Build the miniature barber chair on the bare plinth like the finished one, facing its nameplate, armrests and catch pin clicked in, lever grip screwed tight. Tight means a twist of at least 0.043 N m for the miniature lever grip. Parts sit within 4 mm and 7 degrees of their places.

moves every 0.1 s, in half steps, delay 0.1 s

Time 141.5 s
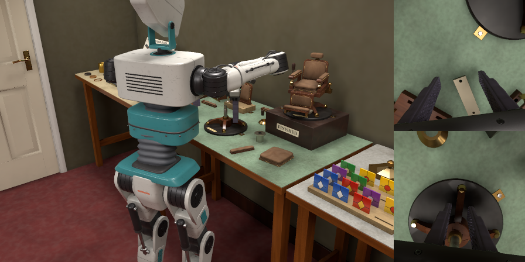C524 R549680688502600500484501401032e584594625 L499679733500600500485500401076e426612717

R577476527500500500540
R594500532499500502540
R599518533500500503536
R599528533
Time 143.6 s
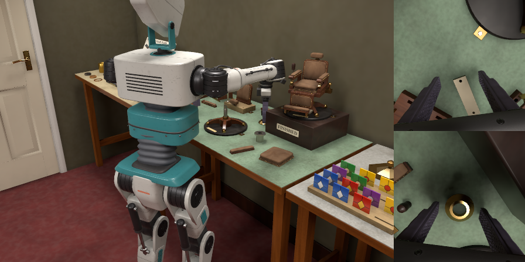C524 R587687701500600500485500401081e582603628 L499679733500600500485500401076e426612717

R498514499
hold
R500502500
R500502500499500502460
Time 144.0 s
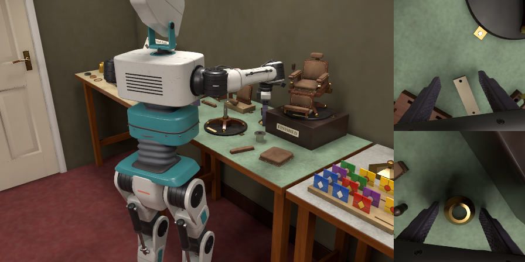C524 R587691701500600500485500401080e582604628 L499679733500600500485500401076e426612717

R500502500500500500460
R500502500500500500460
hold
hold
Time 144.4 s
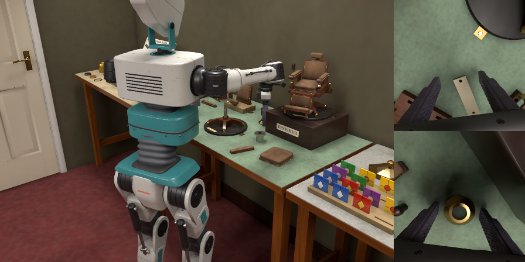C524 R587691701500600500485500401080e581605629 L499679732500600500485500401076e426612717

R500502500500500500460
R500502500500500500490
R500502500500500500490
R500502500500500500490
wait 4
R500488500
R497470497
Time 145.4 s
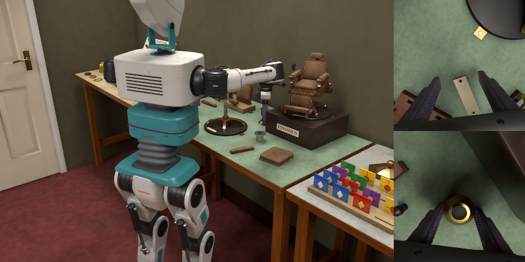C524 R587691701500600500485500401061e581605629 L499679732500600500485500401076e426612717

R477442496502490501500
R454424492502480501500e512450484
R438424486500474500500
R428432482498468499500
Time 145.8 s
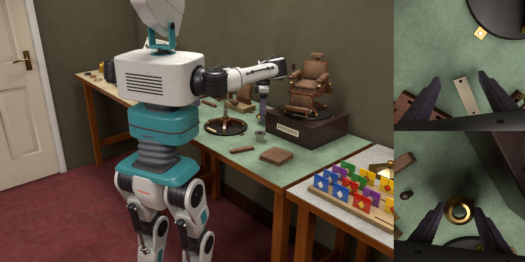C524 R582680700500600501492501400061e584598626 L500679733500600500485500401076e426612717

R422440483499466502500
R421442484499466502500
R419442483499464502500
R418442484500464500500
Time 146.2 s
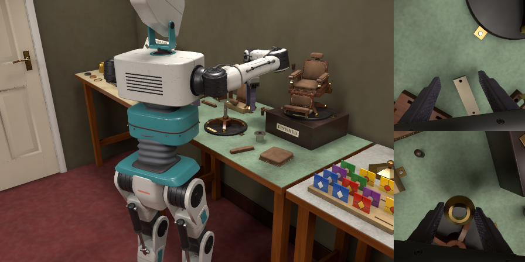C524 R566667696500600500517500401061e584590624 L499680733500600500485500401076e426612717

R417448483500464500500
R415458482499464502500
R414482480499462502500
R418506482500464500500
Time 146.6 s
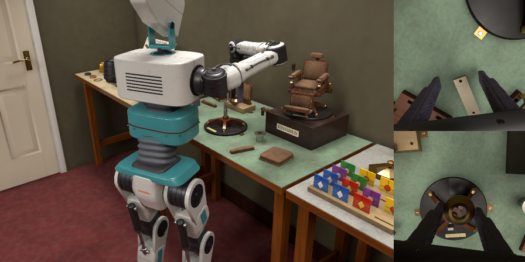C524 R547655693500600500544500410061e582584626 L499680733500600500485500401076e426612717

R448518489500478500500
R483520496
R498514499
R502504501
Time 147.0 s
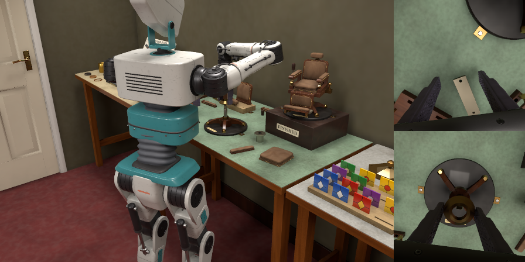C524 R536658690500600500559500419061e579585629 L499680733500600500485500401076e426612717

hold
hold
R501504498500498500500
R503512500
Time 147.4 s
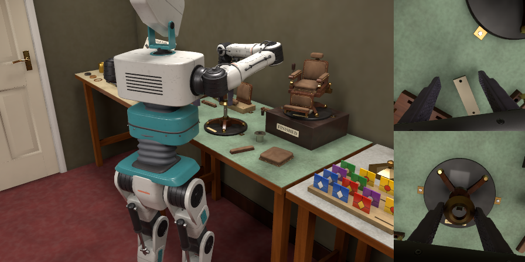C524 R536659691500600500558500419061e579585629 L499679733500600500485500401076e426612717

R502528501
R500544500e499514504
R498552499
R500548500
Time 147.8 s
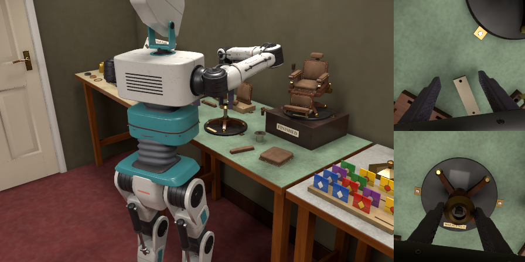C524 R536665690500600500559500419061e580588630 L499680733500600500485500401076e426612717

R500538500
R500528500
R500514500
hold
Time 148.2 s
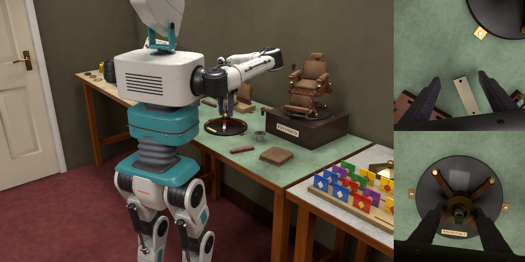C524 R536674690500600500559500419061e580592631 L499679733500600500485500401076e426612717

hold
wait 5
R500500500
R500504500
R500508500
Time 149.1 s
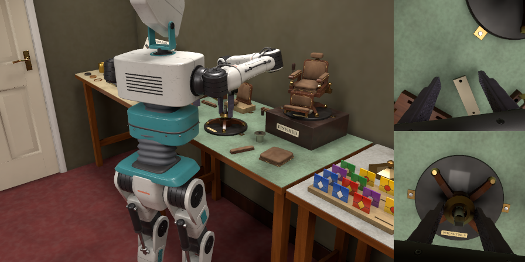C524 R536674691500600500559500419061e580592631 L499680733500600500485500401076e426612717

R500510500
R500510500
R500510500
R500510500
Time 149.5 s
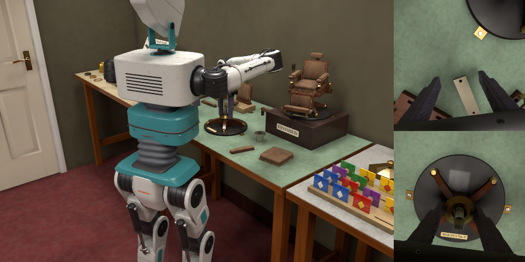C524 R536677691500600500559500419061e579594631 L499680733500600500485500401076e426612717

R500510500
R500506500
R500502500
hold
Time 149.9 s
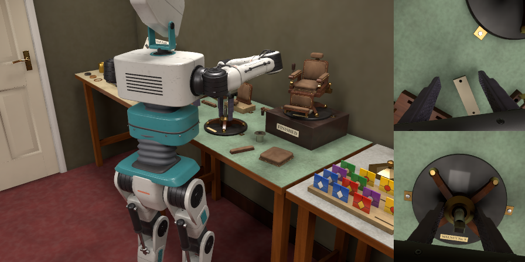C524 R536679691500600500559500419061e579595631 L499680733500600500485500401076e426612717

hold
R500502500500500500519
hold
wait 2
R500500500
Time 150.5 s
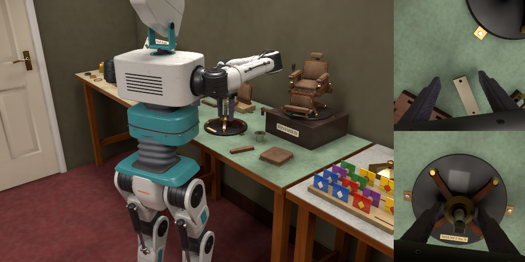C524 R536679691500600500559500419080e579595631 L499680733500600500485500401076e426612717

hold
hold
hold
R500490500 L488492516500508500500
R500478500 L474484536500518500500
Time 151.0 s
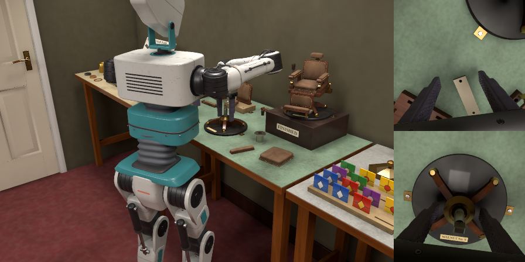C524 R536679691500600500559500419080e579595631 L499679733500600500484500401076e426612717

R500470500 L461476554500528500500
R501460498 L453474566500534500500
R505434494499504502500 L448476572500536500500
R512412486499510502497 L447482573500538500500
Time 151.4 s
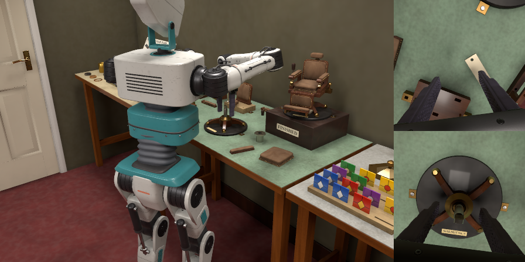C524 R536671690500600500559500419080e580592630 L490674746500600500463500407076e422609717

R526416467500522500500 L446490575500540500500
R543438447500534500500e533464441 L446496575502540501500
R556476432500544500500e542480425 L448504574503540500500
R563508425497552500500e544498416 L451510571503538500500
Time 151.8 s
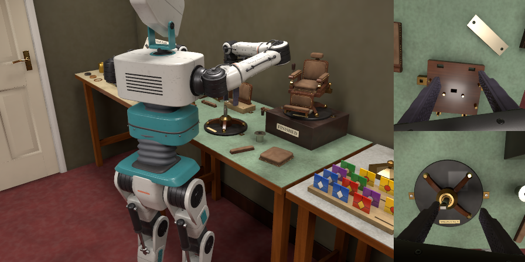C524 R543655682500600501541501409078e585583621 L479672762500600499437499422076e418607718

R563530425497552500494 L457512558502530501500
R562540426497550500493 L469508542502522501500
R560546425497548500500 L485504524503512500500
R560548428498548499500
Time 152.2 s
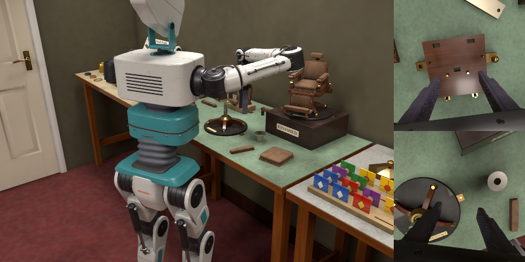C524 R557662665499600500503500400070e593585602 L470675773500600500423499436076e420607718

R560548428498548499500
R558546431500548500500 L500500500500500500500
R546536444500538500500
R533526459498526499500 L501500498
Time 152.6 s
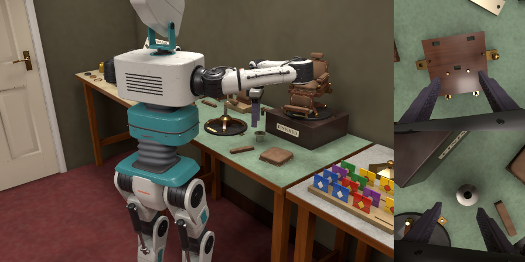C524 R569672649499600501468500405070e597592582 L470675774500600500423500437076e420607718

R518514479498514499500
hold
hold
hold
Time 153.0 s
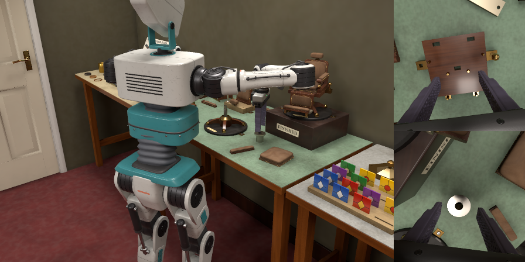C524 R573674645500600500459500409070e597595575 L471675774500600500423500437076e420607718

R502510501
R502524501e500498506
R500534500
R500534500
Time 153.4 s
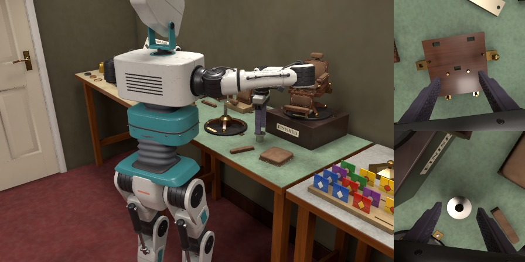C524 R573678646500600500459500409070e597594576 L471675774500600500423500437076e420607718

R500530500
R500522500
R500514500
R500508500
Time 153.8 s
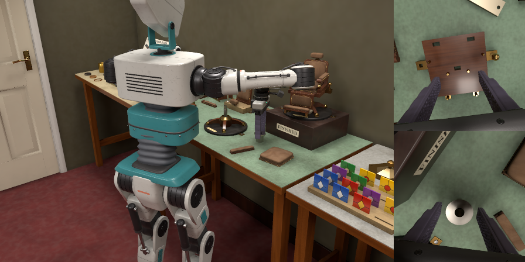C524 R573684646500600500460500409070e597596577 L471675774500600500423500437076e420607718

hold
hold
R500500500500500500460
R500500500500500500460
R500500500500500500460
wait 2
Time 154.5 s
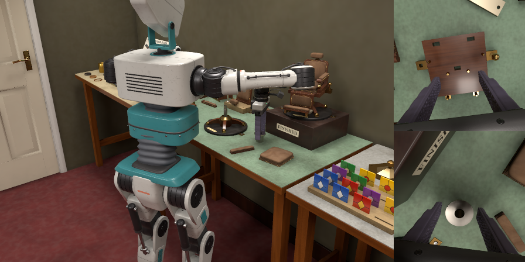C524 R573684646500600500459500409070e597596578 L471675774500600500423500437076e420607718

R500500500500500500460
R500500500500500500490
R500500500500500500490
R500500500500500500490
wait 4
R500484500
R496466505
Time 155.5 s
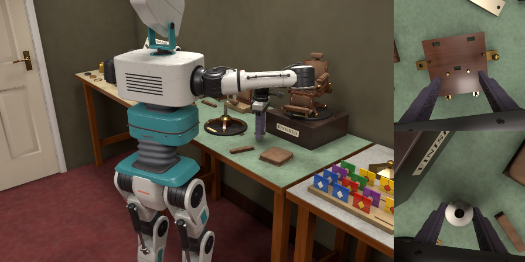C524 R573684646500600500459500409052e597596578 L471675774500600500423500437076e420607718

R483442522
R466426542
R451426556
R443436565e490462579
